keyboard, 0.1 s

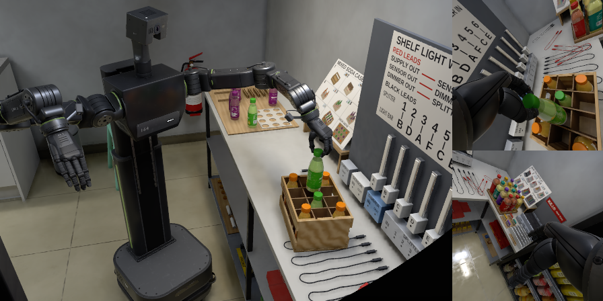R -374 554 790, 0 100 0, 64 0 -77, 81, tips 13 -10 103, 18 89 104, 3 90 105, -11 90 102, -24 88 86. L 310 698 1121, 0 100 0, -77 0 64, 23, tips 13 -20 104, 20 -56 105, 5 -56 105, -8 -36 47, -18 -35 42. Base. Camera 1806, 0 52 85, 100 1 0

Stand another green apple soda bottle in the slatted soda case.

L> f7 x15
